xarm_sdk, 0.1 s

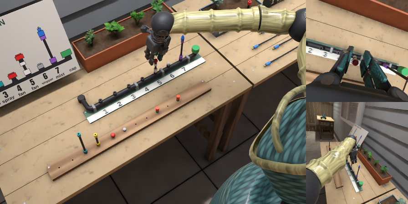R 828 -62 134, 25 3 -97, 13 -99 0, 30. Camera -13 351 1159, 51 -25 -82, -44 -90 0
arm.set_servo_cartesian([827.6, -62.2, 134.4, 179.9, -14.9, 7.4])
arm.set_gripper_position(231)

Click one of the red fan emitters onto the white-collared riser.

arm.set_servo_cartesian([827.1, -62.0, 134.5, 179.9, -14.9, 7.4])
arm.set_gripper_position(271)
